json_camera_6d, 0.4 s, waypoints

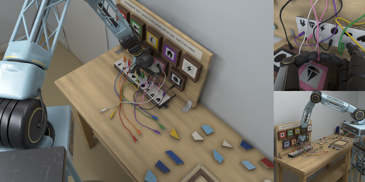R 90 -89 1377, 46 56 68, -64 -33 70, 3, tips 0 -16 159, 30 94 177, 0 11 161, -30 95 177. Base. Camera 1156, 0 -60 -80
{"arm": {"position": [0.090, -0.089, 1.377], "rotation": [-0.618, 0.758, -0.207, -0.635, -0.327, 0.700], "gripper": 0.003, "thumb": [0.000, -0.016, 0.159], "index": [0.030, 0.094, 0.177], "middle": [0.000, 0.011, 0.161], "ring": [-0.030, 0.095, 0.177]}, "base": [0.000, 0.000, 0.000]}

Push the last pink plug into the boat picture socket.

{"arm": {"position": [0.088, -0.092, 1.378], "rotation": [-0.603, 0.769, -0.212, -0.671, -0.346, 0.655], "gripper": 0.000, "thumb": [0.000, -0.007, 0.154], "index": [0.030, 0.094, 0.177], "middle": [0.000, -0.003, 0.153], "ring": [-0.030, 0.094, 0.177]}, "base": [0.000, 0.000, 0.000]}
